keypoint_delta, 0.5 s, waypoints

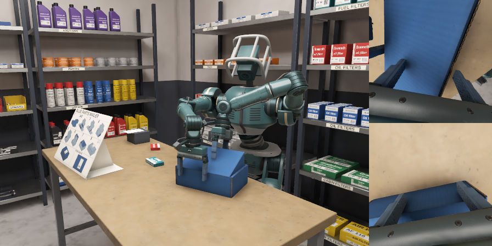R 24 438 1106, -3 100 -4, -85 -1 53, 100. L 142 391 1195, -13 96 -24, 51 27 81, 94. Base. Camera 1303, 0 20 98, 100 1 0

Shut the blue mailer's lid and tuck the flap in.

R485458505497499495497499495 L491505485533484553523535538
